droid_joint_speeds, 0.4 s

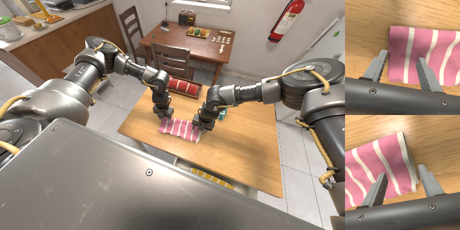R joints 91 -4 -127 94 -51 -1 8, 450 -12 888, 0 4 -100, -1 -100 -4, 56. L joints 84 30 -115 110 -63 -13 -14, 441 208 889, -1 -4 -100, -1 -100 4, 54. Torso joints 839. Base. Camera 115 26 1520, 50 20 -84, 37 -93 0

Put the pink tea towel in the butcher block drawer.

[-0.03, 0.01, 0.03, -0.04, -0.03, 0.01, -0.09, 0.49, -0.01, -0.01, 0.00, -0.03, 0.00, 0.00, 0.05, 0.49, 0.003, 0.000, 0.000, 0.000]
